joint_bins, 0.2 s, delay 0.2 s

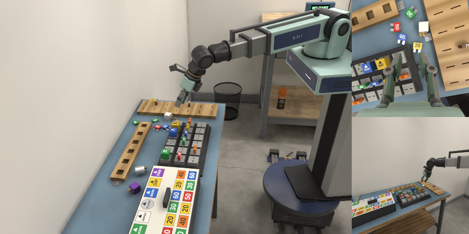R joints -18 86 58 57 -15 -65 -129, 691 148 945, 41 -11 -90, -47 -88 -11, 34. Torso joints 701. Base. Camera 709 1254 1588, 0 -84 -54, -100 3 -6

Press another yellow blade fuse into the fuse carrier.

133 121 138 138 137 117 127 90 128 128 128 128
